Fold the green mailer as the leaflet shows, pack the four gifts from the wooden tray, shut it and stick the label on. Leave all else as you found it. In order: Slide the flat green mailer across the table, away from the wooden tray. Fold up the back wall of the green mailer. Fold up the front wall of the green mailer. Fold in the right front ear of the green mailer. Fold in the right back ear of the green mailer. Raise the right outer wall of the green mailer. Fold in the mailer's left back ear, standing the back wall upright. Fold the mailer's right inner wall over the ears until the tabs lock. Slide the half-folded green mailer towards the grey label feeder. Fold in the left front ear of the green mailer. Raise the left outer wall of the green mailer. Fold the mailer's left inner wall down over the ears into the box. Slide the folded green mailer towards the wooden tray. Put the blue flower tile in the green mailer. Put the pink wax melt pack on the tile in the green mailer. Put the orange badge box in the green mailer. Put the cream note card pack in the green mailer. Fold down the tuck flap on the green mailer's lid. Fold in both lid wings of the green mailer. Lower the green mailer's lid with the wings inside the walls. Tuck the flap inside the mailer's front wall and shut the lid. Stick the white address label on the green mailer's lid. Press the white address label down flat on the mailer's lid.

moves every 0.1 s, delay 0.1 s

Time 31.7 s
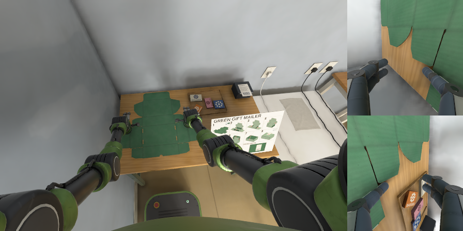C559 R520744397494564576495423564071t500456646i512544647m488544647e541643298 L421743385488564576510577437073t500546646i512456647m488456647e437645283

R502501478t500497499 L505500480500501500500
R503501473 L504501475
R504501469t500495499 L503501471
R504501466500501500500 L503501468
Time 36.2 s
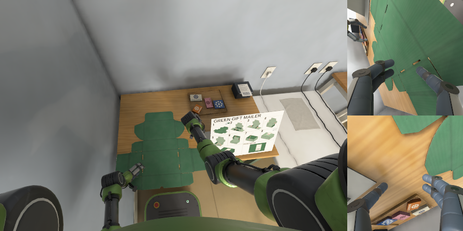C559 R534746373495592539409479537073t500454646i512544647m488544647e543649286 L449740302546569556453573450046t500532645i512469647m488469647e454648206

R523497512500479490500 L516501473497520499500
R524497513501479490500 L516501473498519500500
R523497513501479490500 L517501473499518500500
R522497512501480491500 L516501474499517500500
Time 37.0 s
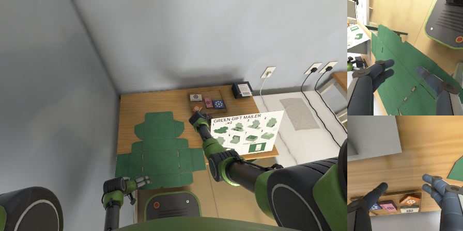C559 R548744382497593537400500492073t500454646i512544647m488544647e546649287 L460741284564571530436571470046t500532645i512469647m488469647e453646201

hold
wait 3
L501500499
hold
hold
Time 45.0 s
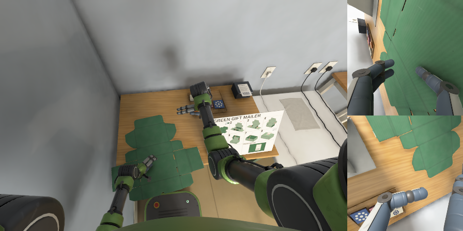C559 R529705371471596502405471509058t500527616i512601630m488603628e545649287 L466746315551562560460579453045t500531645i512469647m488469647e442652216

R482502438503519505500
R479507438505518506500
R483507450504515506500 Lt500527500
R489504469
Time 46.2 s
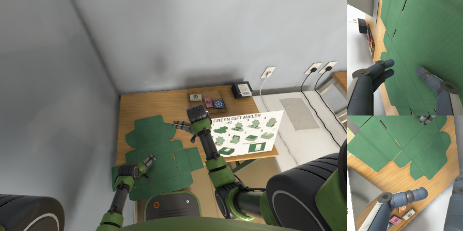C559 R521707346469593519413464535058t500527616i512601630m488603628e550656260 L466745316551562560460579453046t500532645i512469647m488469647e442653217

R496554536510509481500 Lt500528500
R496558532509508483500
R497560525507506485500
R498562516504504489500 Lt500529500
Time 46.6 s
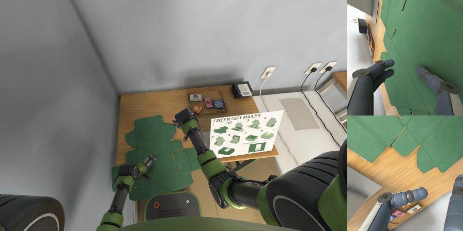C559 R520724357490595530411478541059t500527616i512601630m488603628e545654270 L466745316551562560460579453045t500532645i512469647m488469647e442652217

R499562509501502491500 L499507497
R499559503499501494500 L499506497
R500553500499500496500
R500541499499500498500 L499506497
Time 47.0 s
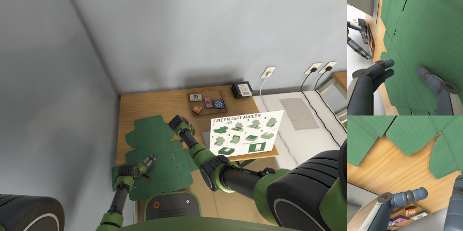C559 R520745362502594533411487543059t500527616i512602630m488603628e537649284 L466745316551562560460579453046t500532645i512469647m488469647e442652217

R500528498 L499506497
R502515499 L500506499
R504506500 L501506500
R508502502 L502506504
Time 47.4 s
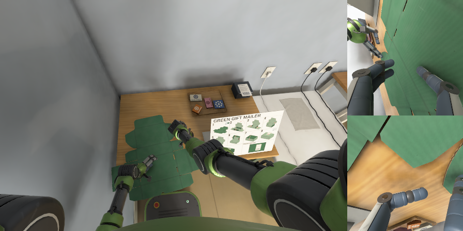C559 R520756362504594532411489543059t500527616i512602630m488603628e531643295 L466745315551562560461579453047t500533646i512469647m488469647e442652216

R511500504i500502498 L503506507
R514501505 L505507511t500526500
R515501507 L506507514t500525500
R516501508 L507508516t500523500
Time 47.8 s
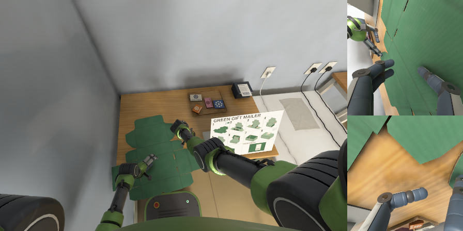C559 R524757363504595532411489543059t500527616i512602630m488603628e533643297 L467745318550562560460578452050t500536646i512469647m488469647e442653219

R516501508 L508508516
R515500506 L508508515t500522501
R514500506 L508508514t500521501
R513500505 L507508512t500520501
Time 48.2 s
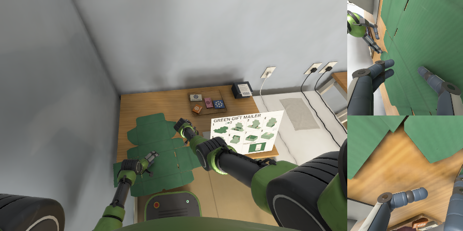C559 R529757365504595532411489543059t500527616i512602630m488603628e535643297 L469745322550563560460578452049t500536646i512469647m488469647e441654222

R511500505 L507508511t500520501
R508501504 L506508509t500519501
R506501503
Lt500519501
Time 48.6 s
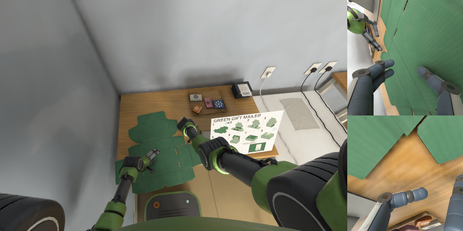C559 R532757366504595532411489543059t500527616i512602630m488603628e537643298 L470745325550563560460578452049t500535646i512469647m488469647e441654226

Lt500518502
hold
L503507503
L503507503t500518501
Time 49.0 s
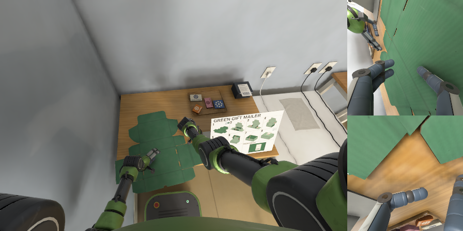C559 R534757367504595532411489543059t500527616i512602630m488603628e537643298 L471745326550563559460578452048t500534646i512469647m488469647e442654226

Lt500518501
Lt500517501
hold
R500501501
Lt500517501
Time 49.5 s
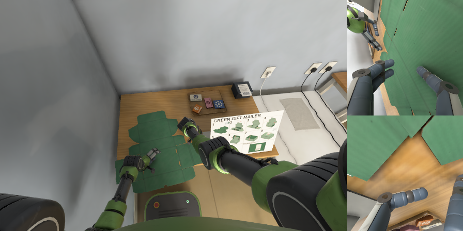C559 R534757367504595532411489543059t500527616i512601630m488603628e537643298 L471745326550563560460578452047t500533646i512469647m488469647e441655226

Lt500516501
hold
hold
R496497493497504500500 Lt500516501
R492494487495508500500 Lt500516500
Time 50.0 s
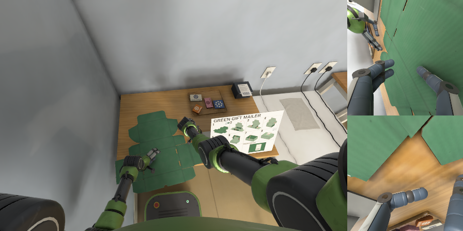C559 R533757367504595532411489543059t500527616i512602630m488603628e537643299 L471745326550563560460578452047t500533646i512469647m488469647e442655226

R489493481494511500500 L502506501t500515500
R488494480494510500500 L502505501
R489498479496507501500
R490502480497504501500 L502504500
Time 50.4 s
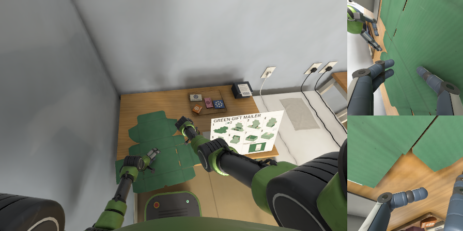C559 R530755362507596526415492553059t500527616i512602630m488603628e536644296 L471745326550563560460578452047t500533645i512469647m488469647e441655226

R493506484
R496508488 L502504500
R499507490 Lt500513502
R501504491
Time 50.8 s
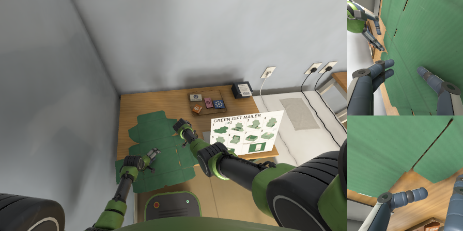C559 R528756356507597524417492556059t500527616i512602630m488603628e536646292 L471745326550562560460578452048t500534645i512469647m488469647e441655226

R503502493i500503497 Lt500512502
R505501494i500505495 L502504500
R507501494 L503504501
R509500493 L504504501t500511501
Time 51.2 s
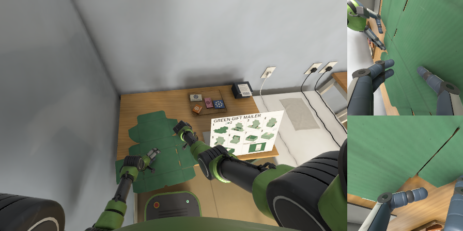C559 R528757354507597524417492556059t500527616i512603629m488603628e537647290 L471745326550562560460578452048t500534646i512469647m488469647e442655226

R511500493 L504504502
R511500493i500500499 L505504502
R511500493 Lt500510501
R511500493i500501499 L504504501
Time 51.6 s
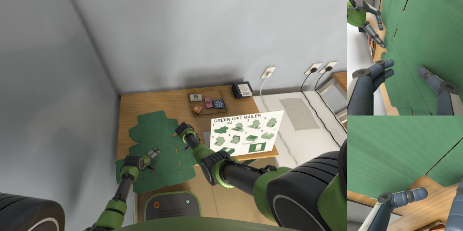C559 R531757351507597523417492556061t500527616i512606626m488603628e540649285 L472745326550562560460578452048t500534646i512469647m488469647e442655226

R509500494i500503497 L504504501
R508501494i500503497 Lt500509501
Ri500500499
R504500498 L503504500t500508501
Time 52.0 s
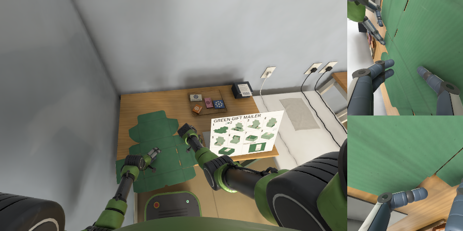C559 R534757349507597523417492556061t500527616i512607625m488603628e542651282 L472745327550562560460578452048t500534646i512469647m488469647e441655227

R502500499i500497502
Ri500502498
Ri500503497 Lt500508501
hold
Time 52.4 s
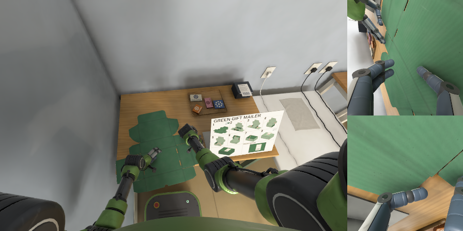C559 R535757349507597524417492556060t500527616i512605627m488603628e542651280 L472745327550562560460578452048t500534646i512469647m488469647e441655227

Ri500501499 Lt500507501
hold
R496488501501501501500t500469523i500434520m500450519
R490468503501502504500t500434529i500419515m500441519 Lt500507501
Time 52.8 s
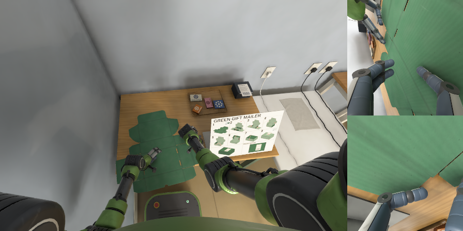C559 R535758348507597524417492556061t500527616i512607625m488603628e542651280 L472745327550562560460578452047t500533646i512469647m488469647e441655227

R484459505502503509500i500420510
R482467508502505514500t500451511i500445497
R479475515504506518500t500471502i500495502m500492500
R479480518505507520500t500488501i500515505
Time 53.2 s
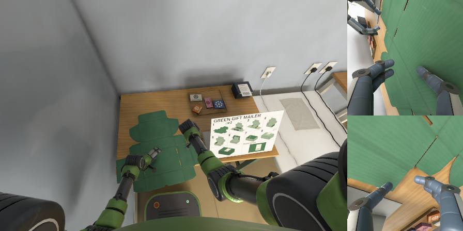C559 R529746351497596526422481559057t500461645i512523641m488546647e545653274 L473745327551562560460578453047t500533646i512469647m488469647e441655227

R479483518505507520500t500497500i500520505
R479484518505507520500i500514502 Lt500507502
R480489517505506519500i500507500 L502502499
R482496513505505517500 Lt500507501
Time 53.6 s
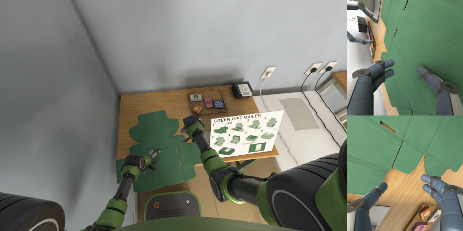C559 R523741356480593532432463563072t500454646i512541647m488545647e547653272 L473745327551562560460578453046t500533646i512469647m488469647e441655227

R487505509504504513500
R492514503
R497516499 L501502499
Lt500506501
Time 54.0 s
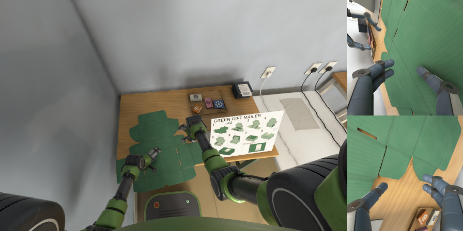C559 R517742360466587537442450564073t500454646i512544647m488545647e547653273 L473745327550562560460578453047t500533646i512469647m488469647e441655227

hold
hold
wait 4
R500499498
Lt500506500
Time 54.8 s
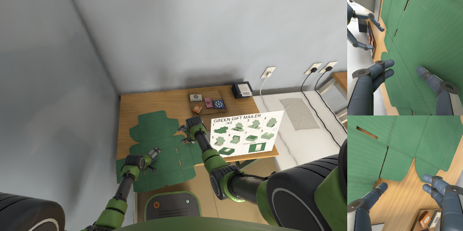C559 R517744360466586537442450564073t500454646i512544647m488545647e547653274 L473745327551562560460578453047t500533646i512469647m488469647e441655227

hold
Lt500505500
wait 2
R501501499
R502503499 Lt500505501
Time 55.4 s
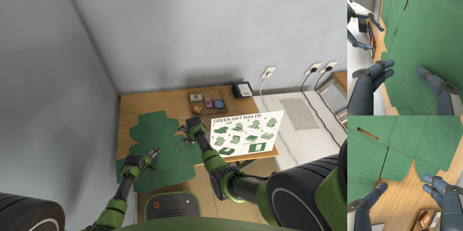C559 R517744359466586537442450564073t500454646i512544647m488545647e547653273 L473745327551562560460579453046t500533645i512469647m488469647e441655227

R501505498500501500500
R500505497
R498504496
R498504495
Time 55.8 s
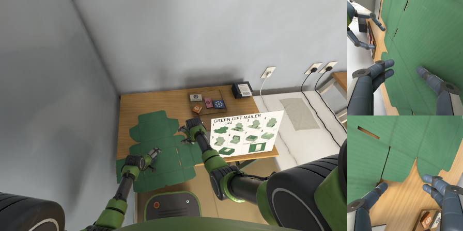C559 R517745359467587537443450565073t500454646i512544647m488545647e547653273 L473745327551562560460579453046t500533645i512469647m488469647e441655227

R497504495
R497504494
R498503493 Lt500505502
R500502491500502501500t500497500
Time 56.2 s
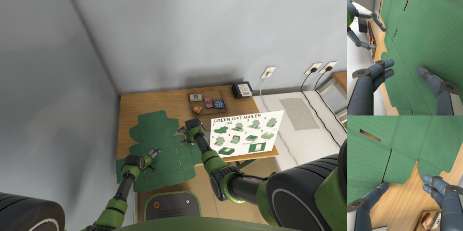C559 R516746358467587538443450565071t500457645i512544647m488545647e547653273 L473745327551562560460579453047t500533645i512469647m488469647e441655227

R503502490500504501500t500496500
R506502488500506501500t500494500 Lt500505501
R507503486500507500500
R507503485500507500500t500492500
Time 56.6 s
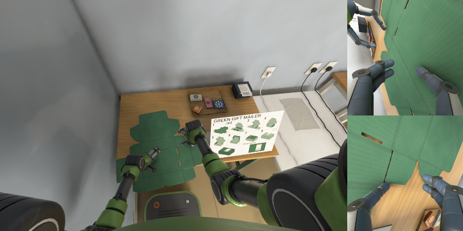C559 R517746355468586539446449567069t500459645i512544647m488545647e548654270 L473745327551562560460578453046t500532646i512469647m488469647e441655227

R507503485499507500500
R506503487499506500500t500490500
R505503489499505500500 L501501500t500506500
R503503491500504501500t500489500
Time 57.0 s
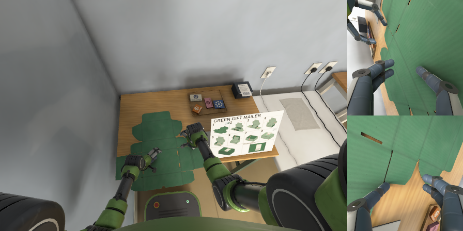C559 R519746352472587541451450571069t500459645i512544647m488545647e549655266 L473745327551562560460579453046t500532646i512469647m488469647e441655227

Rt500488500
R502504494
Rt500487500
hold
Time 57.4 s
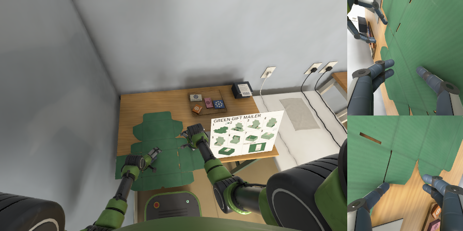C559 R520746351472586542453449572070t500458645i512544647m488545647e550655264 L473745327551562560460579453046t500533645i512469647m488469647e441655227

Rt500486500
Rt500486500
R502502496t500485500
R504493499499498498500 L501499499
R507485504499495496500t500485499 L500495498t500505501
R514485509499492491500t500488499 L498487493500502500500
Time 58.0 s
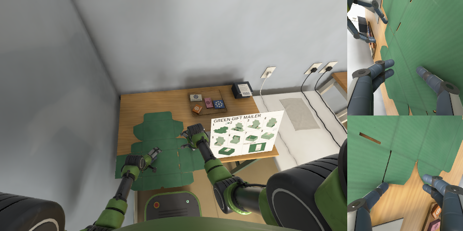C559 R520746351472586542453450573072t500456646i512544647m488545647e550655264 L473745327551562560460579453046t500532645i512469647m488469647e441655227

R519489513498490487500t500499500 L496480484499504501500
R524496513498488484500t500509500 L491483469499508502500t500498500
R525501512498488483500t500511500 L487491454498512503500t500496499
R526503512498488482500t500509500 L484499445498515503500t500496499
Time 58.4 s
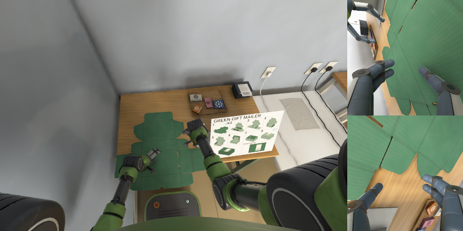C559 R526742354479591537439459568082t500446645i512544647m488545647e549655267 L472740322553563557458578454051t500537646i512469647m488469647e441654221

R526503512498488482500 L483502441497516503500
R526503512497488482500 L483503441497516503500t500498500
R526503512497488482500 L483503441497515504500t500499500
R526504512497488482500 L484503441497515504500
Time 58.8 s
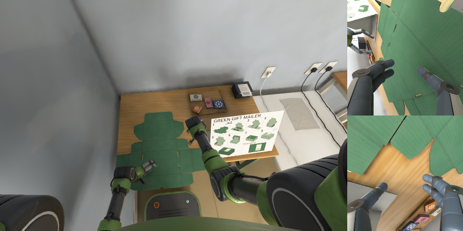C559 R535743358493594533423474558074t500454645i512544647m488545647e547653274 L466740303559566545447575460047t500533645i512469647m488469647e444650209

R524503511498489483500 L485503443497515504500
R517502508499492488500 L489502459498511503500
hold
R503500501 L499500492
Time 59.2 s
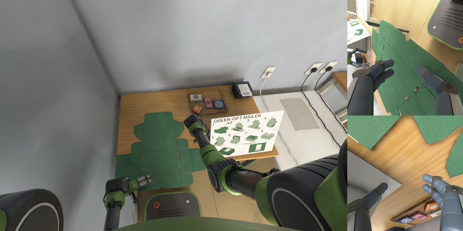C559 R543745362507595530413491548073t500454645i512544647m488545647e545651280 L461741285563570533438571467046t500532645i512469647m488469647e451646199

hold
L500500499
hold
Rt500520500i500515500m500515500
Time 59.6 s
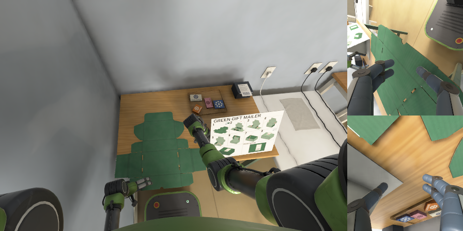C559 R544745363509595530412493547073t500454645i512544647m488545647e545651280 L461741283563571531437571468046t500532645i512469647m488469647e452645198

Rt500520502
Rt500527497i500522497m500522497
Rt500531489i500523494m500523494
Rt500530487i500523492m500523492
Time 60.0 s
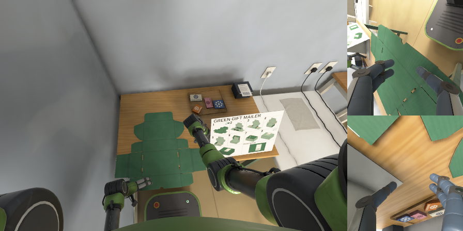C559 R544745363509595530412493547068t500478645i512563646m488563646e545651280 L461741283563571532437571468046t500532645i512469647m488469647e452645199

Rt500528484i500518493m500518493
Rt500522485i500513495m500513495
Rt500520486i500509497m500509497
Rt500517487i500507497m500508497
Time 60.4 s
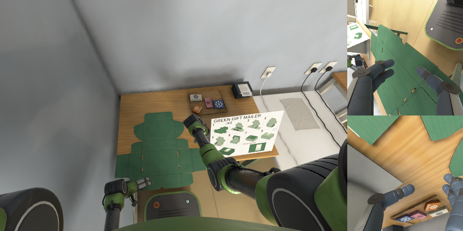C559 R544745363509595530412493547056t500512627i512585638m488585638e545651280 L461741283563571532437571468046t500532645i512469647m488469647e452645199

Rt500513490i500507497m500507497
Ri500507497m500507496
Ri500506497m500507496
Rt500501499i500506497m500506496
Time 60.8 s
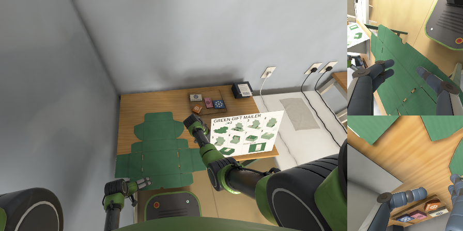C559 R544745363509595530412493547050t500527616i512594635m488593635e545651280 L461741283563571532437571468046t500532645i512469647m488469647e452645199

Ri500506496m500505497
R500501498i500506496m500505497 L500501499
R501510497500501499500i500505496m500505497 L498509500500502500500
R502519495501502499500i500504497m500504497 L496517500500503500500
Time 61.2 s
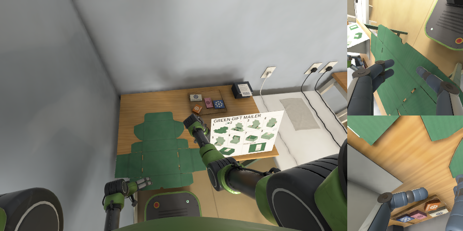C559 R544745363509595530412493547056t500527615i512600631m488600631e545651280 L461742283563571532437571468046t500532645i512469647m488469647e452645199

R503527494501503500500 L496520500500503500500
R503528494501503500500 L497520499
R502520496 L499519500
R500510498 L500517499
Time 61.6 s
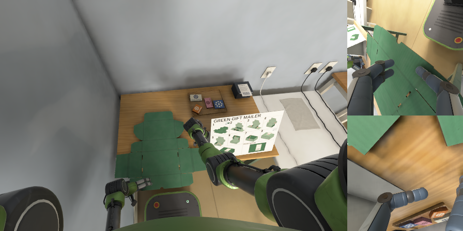C559 R545752361510595530413493550059t500527615i512604628m488603628e544650284 L460747283564571530436571470045t500531645i512469647m488469647e453647203

R489504505501500502500 L500512499
R478502511502500504500
R472503514505500509500 Lt500502501
R472503514508500513500
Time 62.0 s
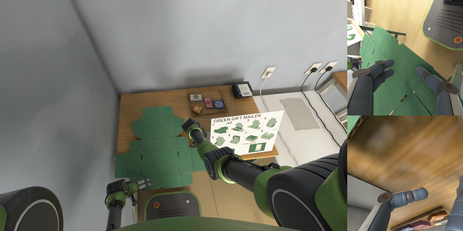C559 R541756363508594532414490550060t500527615i512604628m488604628e542648289 L459752283564571530436571470045t500531645i512469647m488469647e452648205

R478503510510500517500
R483501507512500520500 Lt500502500
R486501504513500521500
R488501503512499521500 L501498499
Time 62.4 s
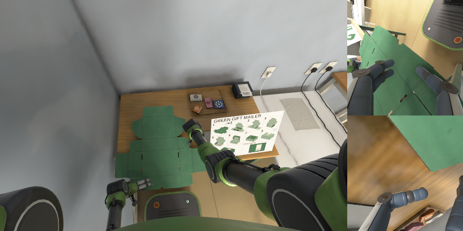C559 R533757367490590542418468548059t500527615i512604628m488604628e543649286 L460752283564571529436571470046t500532646i512469647m488469647e453648205

R491500502509500515500 L500488499
L500477501t500499500
L502471512501496499500
L506472524502491497500
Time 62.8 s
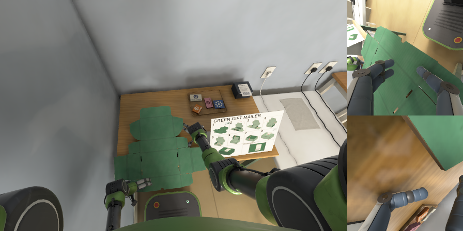C559 R529757368476583550425451544059t500527615i512603628m488604628e546651280 L459748284564571530436570469047t500533646i512469647m488469647e453648204

L509479537503485496500
Ri500501499 L511485546503482496500
L512489551503480495500
L512492552504479495500
